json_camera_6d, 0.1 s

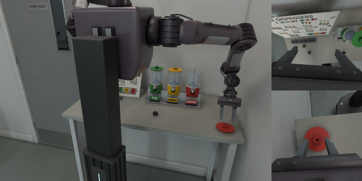R 509 155 1044, -7 99 10, -96 -10 26, 48. L -76 -333 1364, 2 92 39, 90 16 -41, 110. Base. Camera 1491, -2 -92 -39
{"right": {"position": [0.509, 0.155, 1.044], "rotation": [-0.268, 0.077, -0.960, -0.960, -0.099, 0.261], "gripper": 0.048}, "left": {"position": [-0.076, -0.333, 1.364], "rotation": [0.440, -0.360, 0.823, 0.898, 0.158, -0.411], "gripper": 0.110}, "base": [0.000, 0.000, 0.000]}

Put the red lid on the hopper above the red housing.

{"right": {"position": [0.509, 0.166, 1.050], "rotation": [-0.268, 0.077, -0.960, -0.960, -0.099, 0.261], "gripper": 0.048}, "left": {"position": [-0.075, -0.333, 1.364], "rotation": [0.440, -0.360, 0.823, 0.898, 0.157, -0.411], "gripper": 0.110}, "base": [0.000, 0.000, 0.001]}
